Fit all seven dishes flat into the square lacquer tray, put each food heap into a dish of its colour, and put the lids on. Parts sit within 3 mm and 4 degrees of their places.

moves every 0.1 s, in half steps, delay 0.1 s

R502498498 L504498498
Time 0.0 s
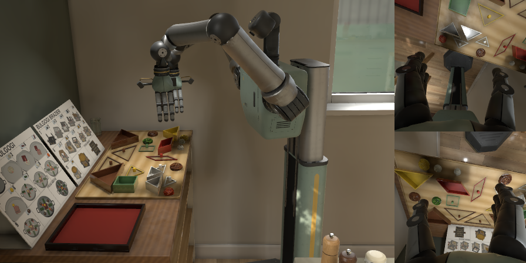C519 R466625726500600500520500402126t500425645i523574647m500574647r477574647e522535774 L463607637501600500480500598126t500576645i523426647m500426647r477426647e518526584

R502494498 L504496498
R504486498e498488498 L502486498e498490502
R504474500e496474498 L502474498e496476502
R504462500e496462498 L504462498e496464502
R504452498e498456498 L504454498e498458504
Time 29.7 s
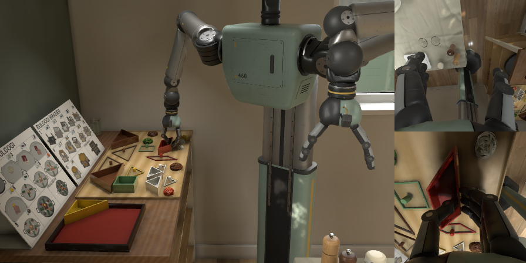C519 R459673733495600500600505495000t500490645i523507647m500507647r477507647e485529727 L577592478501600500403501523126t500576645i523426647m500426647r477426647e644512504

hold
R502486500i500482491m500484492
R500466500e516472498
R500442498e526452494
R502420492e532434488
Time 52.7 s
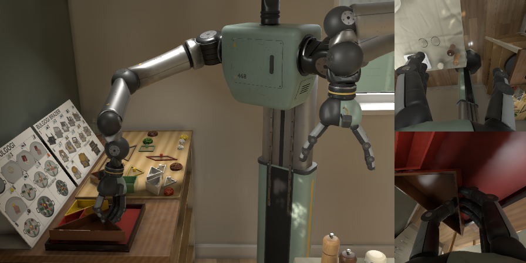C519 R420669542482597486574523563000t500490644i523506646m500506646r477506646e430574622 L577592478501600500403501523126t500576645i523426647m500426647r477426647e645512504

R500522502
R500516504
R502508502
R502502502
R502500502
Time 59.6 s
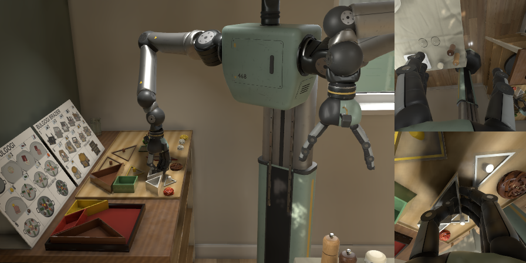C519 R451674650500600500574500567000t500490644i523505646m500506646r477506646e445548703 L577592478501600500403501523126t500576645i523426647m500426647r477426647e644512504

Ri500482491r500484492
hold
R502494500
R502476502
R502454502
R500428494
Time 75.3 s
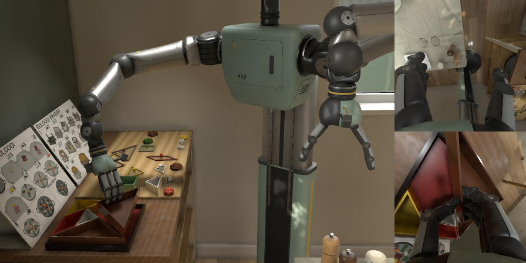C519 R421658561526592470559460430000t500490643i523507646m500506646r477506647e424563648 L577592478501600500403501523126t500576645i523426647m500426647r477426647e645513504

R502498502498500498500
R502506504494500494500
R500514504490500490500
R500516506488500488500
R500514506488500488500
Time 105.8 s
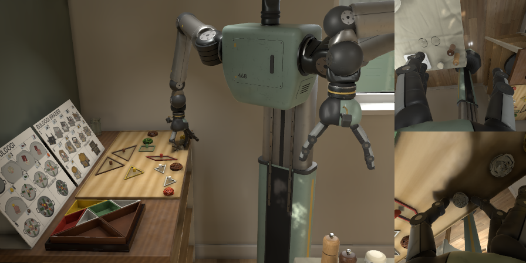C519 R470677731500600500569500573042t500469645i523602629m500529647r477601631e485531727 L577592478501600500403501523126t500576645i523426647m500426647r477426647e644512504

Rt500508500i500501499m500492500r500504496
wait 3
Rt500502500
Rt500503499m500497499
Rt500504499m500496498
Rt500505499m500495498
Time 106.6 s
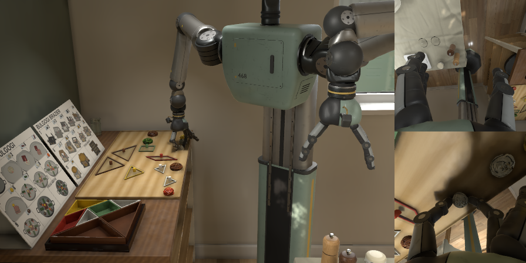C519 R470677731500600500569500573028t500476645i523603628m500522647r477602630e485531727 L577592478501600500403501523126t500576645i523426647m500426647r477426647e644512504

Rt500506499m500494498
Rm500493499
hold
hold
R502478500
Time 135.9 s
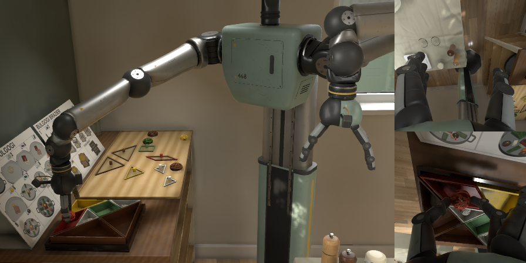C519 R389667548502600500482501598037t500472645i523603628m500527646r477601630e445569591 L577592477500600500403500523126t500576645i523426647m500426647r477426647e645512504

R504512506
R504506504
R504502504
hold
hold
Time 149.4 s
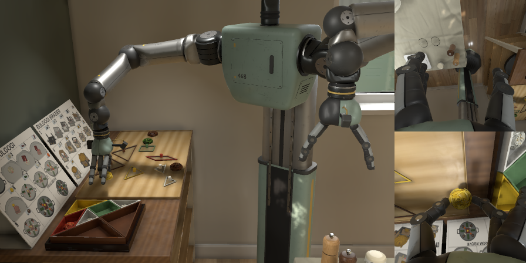C519 R403658603502600499488499401041t500471645i523603628m500529647r477602629e426560667 L577592478501600500403501523126t500576645i523426647m500426647r477426647e645512504

R452498389500508502500
R460504403500506502500
R467508417500504502500e500506396
R475514440500504502500
R483518462
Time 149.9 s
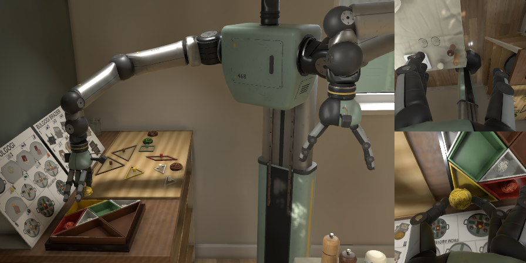C519 R393660579502600499483500401041t500471645i523603628m500529647r477602629e424563642 L577592477501600500403501523126t500576645i523426647m500426647r477426647e645512504

R492518484
R496512496
R500508500
R502506500
R502502502500500502500
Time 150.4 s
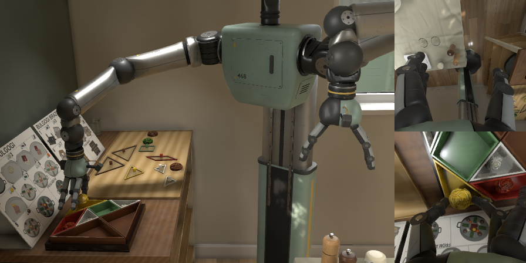C519 R391664575502600499482499402041t500471645i523603628m500529647r477603629e425566634 L577592478501600500403501523126t500576645i523426647m500426647r477426647e645512504

hold
R502498502
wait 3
R504498504
hold
hold
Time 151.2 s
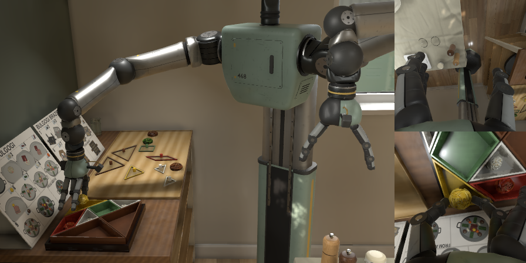C519 R391664575501600499482499402041t500471645i523603628m500529647r477603629e425566634 L577592478501600500403501523126t500576645i523426647m500426647r477426647e645512504

hold
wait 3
R500508506
R500516508
R500516506
R500510502498500500500
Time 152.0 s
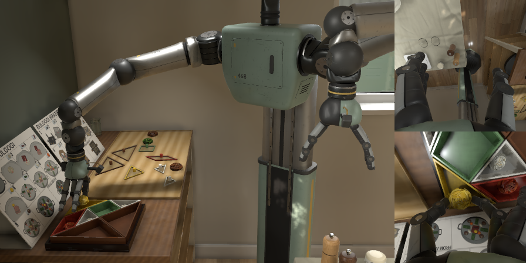C519 R391667576501600499482499402041t500471645i523603628m500529647r477603629e426567634 L577592478501600500403501523126t500576645i523426647m500426647r477426647e645512504

hold
hold
R502498502t500500501m500498499
Rm500497499
Rt500494500m500504499
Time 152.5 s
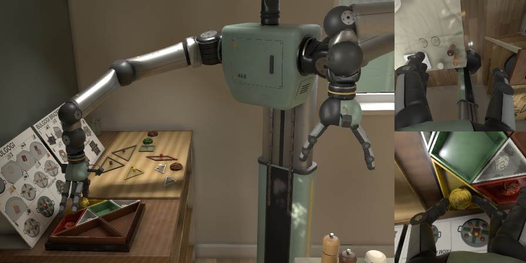C519 R391668576501600498482499402042t500470645i523603628m500529647r477603629e426567634 L577592478501600500403501523126t500576645i523426647m500426647r477426647e645512504

Rt500491499m500508500
Rt500490498m500511500
Rt500497499m500504500
Rt500501500m500499500
Rm500496500
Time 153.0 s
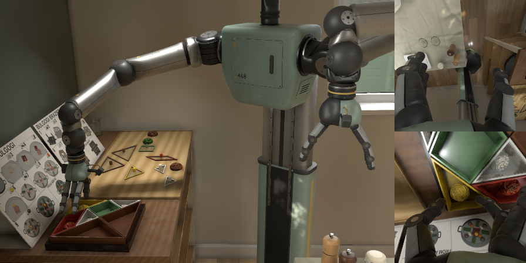C519 R391668576501600499482499402059t500461644i523603628m500538646r477603629e426567634 L577592478501600500403501523126t500576645i523426647m500426647r477426647e645512504

hold
hold
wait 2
R502492502
R502488502
hold
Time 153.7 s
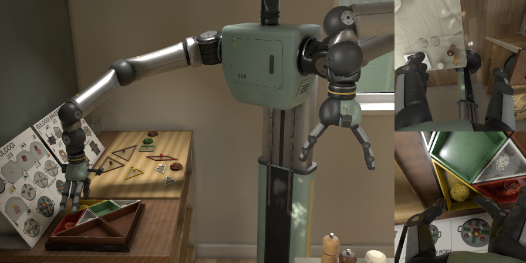C519 R391667576501600499482499402054t500463645i523603628m500535647r477603629e426567635 L577592478501600500403501523126t500576645i523426647m500426647r477426647e645512504

hold
hold
Rt500496500i500499501m500504500r500500499
Rt500493500m500507500
Rt500490500m500510500r500501499
R502496502t500489500m500511500r500504496
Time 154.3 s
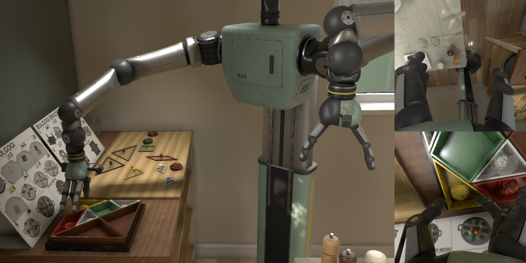C519 R391667576501600499482499402065t500458645i523603629m500541647r477600632e426567635 L577592478501600500403501523126t500576645i523426647m500426647r477426647e645512504

Rt500488500m500512500r500504496
Rt500487500m500512500
Rt500489500m500512500r500502498
Rt500487500m500511500
Rt500488500m500511500
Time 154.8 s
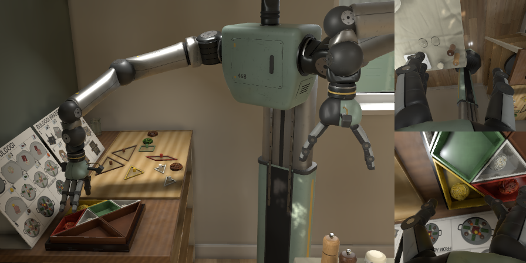C519 R391666576501600499482499402097t500443645i523603629m500557647r477600632e426567635 L577592478501600500403501523126t500576645i523426647m500426647r477426647e645512504

Rt500489501m500511500
Rt500488500m500511500
Rt500491500m500508500
hold
Rt500497500m500501500
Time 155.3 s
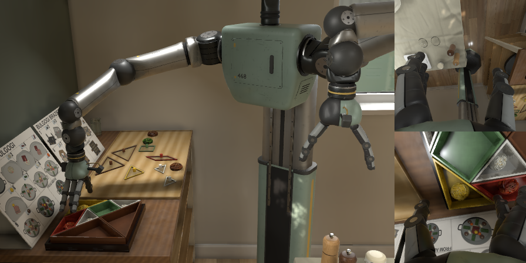C519 R391666576501600499482499402126t500426645i523603629m500574647r477600632e426567635 L577592478501600500403501523126t500576645i523426647m500426647r477426647e645512504

R502486498
R500468494498500500500
R498462476494500502500
R495470452492500502500
R493488436490500502500
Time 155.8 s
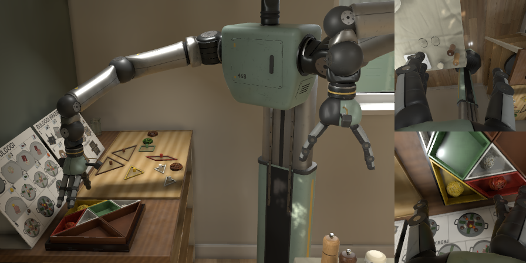C519 R390660570500600495482495402126t500424645i523602629m500574647r477600632e425565633 L577592478501600500403501523126t500576645i523426647m500426647r477426647e645512504

R493506428488500504500
R495522446490500504500
R498532468
R498530490
R500522500
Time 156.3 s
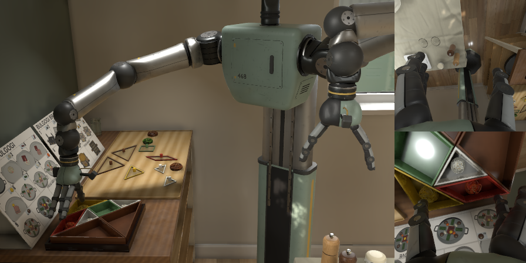C519 R388666557498599489482488402126t500424645i523602629m500574647r477600632e428569623 L577592477501600500403501523126t500576645i523426647m500426647r477426647e645512504

R502512504
R502506502498500500500
R502504502
R502504502
hold
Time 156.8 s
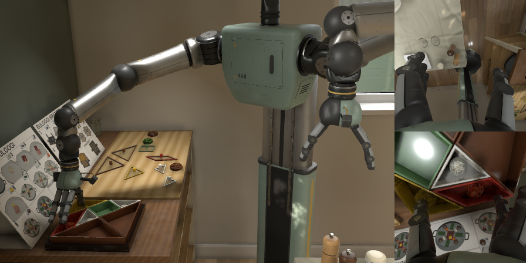C519 R388669557498599488482488402126t500424645i523602629m500574647r477600632e429570622 L577592478501600500403500523126t500576645i523426647m500426647r477426647e645512504

hold
R502500504t500501500
hold
Rt500501499
R502500502
hold
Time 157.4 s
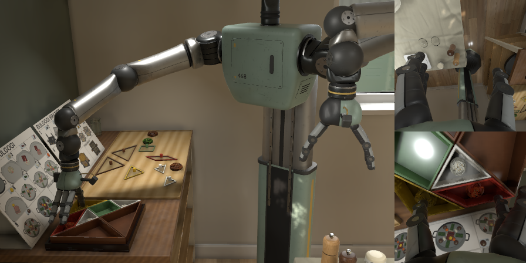C519 R389669557498599488482488402126t500425645i523602629m500574647r477600632e429570622 L577592478501600500403500523126t500576645i523426647m500426647r477426647e645512504

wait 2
R502500502t500500501
R500502502
hold
Rr500504496
hold
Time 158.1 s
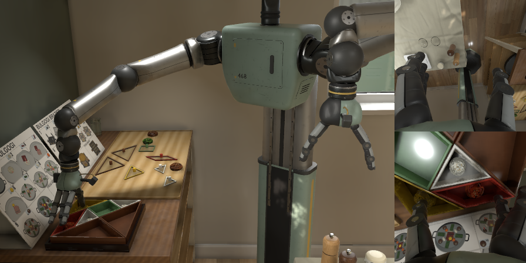C519 R388669557498599488482488402126t500424645i523602629m500574647r477600632e429570622 L577592477500600500403500523126t500576645i523426647m500426647r477426647e645512504

Rr500503497
hold
R500500504
R498500502t500501501r500503498
hold
R498498502r500503497
R500488504
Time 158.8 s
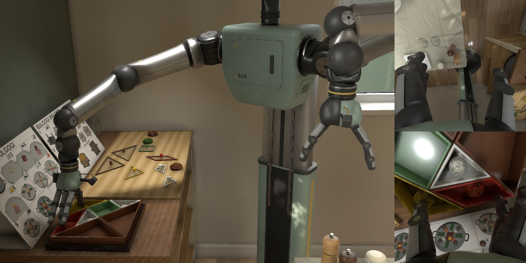C519 R388669557499599488482488402126t500424645i523602629m500574647r477601631e429570621 L577592478500600500403500523126t500576645i523426647m500426647r477426647e645512504

R500476506t500502500
R502470508t500501500
R502474512t500500499
R504484514t500499499
R504494512
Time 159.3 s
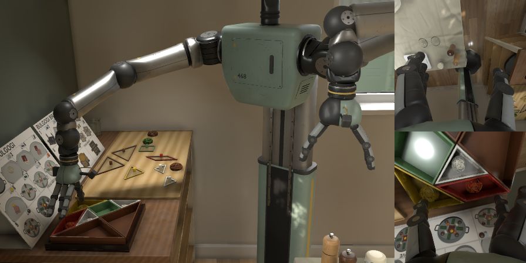C519 R388664559498599488482488402126t500426645i523602629m500574647r477602629e428568625 L577592478501600500403501523126t500576645i523426647m500426647r477426647e645512504

R504498510
hold
hold
R502498504
hold
hold
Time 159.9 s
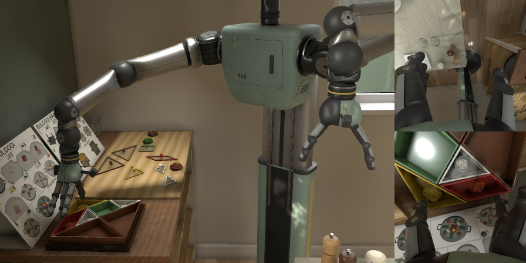C519 R388663560498599488482488402126t500425645i523602629m500574647r477602629e427567628 L577592478501600500403501523126t500576645i523426647m500426647r477426647e645512504

hold
R504482514t500504500m500496500
R508468532500502500500t500508500m500493500
R513470562t500510500m500491500e485480564
R519478590502504500500t500510500m500490500
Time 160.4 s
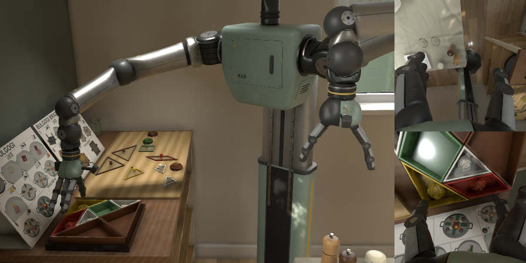C519 R390659565498599488481488403120t500431645i523603629m500568647r477602629e425564637 L577593477501600500403500523126t500576645i523426647m500426647r477426647e645512504

R524488612502504498500t500509500m500490500
R526496626502504498500t500507500m500490500
R528500628500504498500t500506499m500490499
R528500630502506498500t500506499m500490499
R528500628502506498500t500507500m500490500
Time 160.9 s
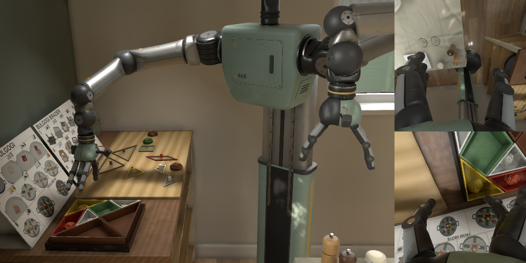C519 R395657593497599489478489403095t500441645i523602629m500554647r477602629e426561664 L577592478500600500403500523126t500576645i523426647m500426647r477426647e645512504

R528500624502506498500t500508500m500495500
R528500628502506498500t500508500m500495500
R526500628502506498500t500509500m500495500
R528500630502508498500t500509500
R528498626502508498500t500505500i500498502m500487499r500498502
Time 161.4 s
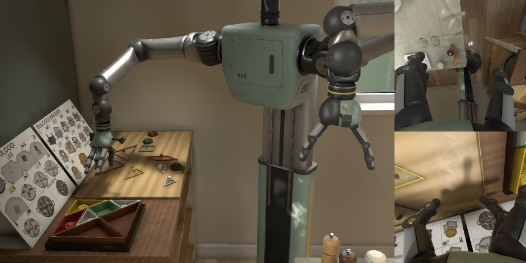C519 R402657629497600492472491404075t500451645i523602629m500544647r477602629e437553692 L577592478501600500403501523126t500576645i523426647m500426647r477426647e645512504

R526498628504506498500t500497500i500501500m500499500r500501500e553462569
R526500626504506498500t500498500m500501500e555466559
R526500624502508498500t500502500e557464553
R528500630502508498500t500504500m500502500e561460551
R528498628502506498500
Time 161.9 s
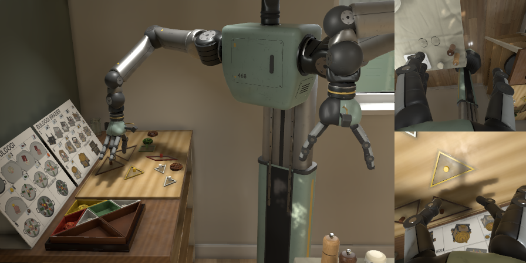C519 R409657663498600495466494406068t500454645i523602630m500539646r477602630e452542710 L577592478501600500403501523126t500576645i523426647m500426647r477426647e644512504

R526498626502506500500
R526500628504508500500
R528500628502508498500
R526498626502506498500e540482519
R526498628504506500500
